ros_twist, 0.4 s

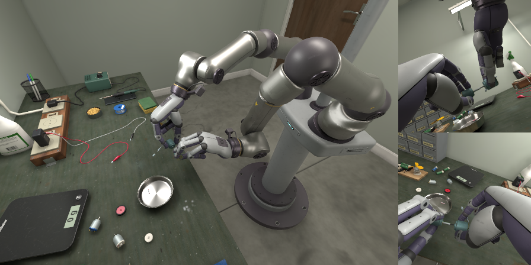R 659 246 105, -9 32 -94, 95 31 1, 0, tips 17 33 137, 24 68 138, 6 31 79, -11 28 71. L 624 298 101, 89 9 -45, -43 -18 -89, 15, tips 17 -36 137, 24 -68 138, 5 -68 137, -11 -28 70. Camera 593 657 524, -5 -73 -68, -100 8 0

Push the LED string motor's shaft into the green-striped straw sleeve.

right_twist: {linear: {x: -0.006, y: 0.015, z: -0.001}, angular: {x: 0.00, y: 0.00, z: 0.00}}
right_gripper: {position: 0.000}
right_thumb: {thumb_x: 0.000, thumb_y: 0.000, thumb_z: 0.000}
right_index: {index_x: 0.000, index_y: 0.000, index_z: 0.000}
right_middle: {middle_x: 0.000, middle_y: 0.000, middle_z: 0.000}
right_ring: {ring_x: 0.000, ring_y: 0.000, ring_z: 0.000}
left_twist: {linear: {x: 0.000, y: 0.000, z: 0.000}, angular: {x: 0.00, y: 0.00, z: 0.00}}
left_gripper: {position: 0.000}
left_thumb: {thumb_x: 0.000, thumb_y: 0.000, thumb_z: 0.000}
left_index: {index_x: 0.000, index_y: 0.000, index_z: 0.000}
left_middle: {middle_x: 0.000, middle_y: 0.000, middle_z: 0.000}
left_ring: {ring_x: 0.000, ring_y: 0.000, ring_z: 0.000}
